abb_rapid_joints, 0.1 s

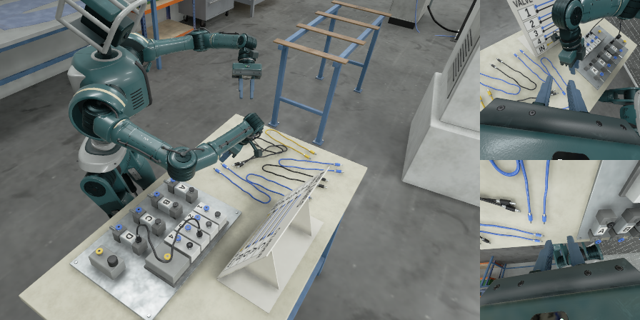R joints 76 29 -77 78 104 -104 71, 449 -119 144, -45 17 -88, -34 -94 -1, 28. L joints 89 34 -71 85 116 -70 -37, 522 29 325, 3 -73 -68, -100 -5 1, 29. Torso joints 451. Base. Camera 452 -1152 1038, 4 75 -66, 100 0 6
T_ROB_R: MoveAbsJ [76.0,28.8,-76.7,77.6,104.0,-103.6,70.7], vmax, fine, tool0;
T_ROB_R: g_MoveTo 28.2;
T_ROB_L: MoveAbsJ [88.8,34.3,-71.5,85.2,115.6,-69.7,-37.2], vmax, fine, tool0;
T_ROB_L: g_MoveTo 28.7;
Set_torso [451.3];
Set_base [0.0,0.0,0.0];

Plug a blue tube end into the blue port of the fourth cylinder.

T_ROB_R: MoveAbsJ [69.6,25.8,-73.9,65.8,110.9,-100.2,74.4], vmax, fine, tool0;
T_ROB_L: MoveAbsJ [88.0,37.8,-70.5,88.5,116.2,-70.5,-37.2], vmax, fine, tool0;
Set_base [-0.1,-0.1,0.0];
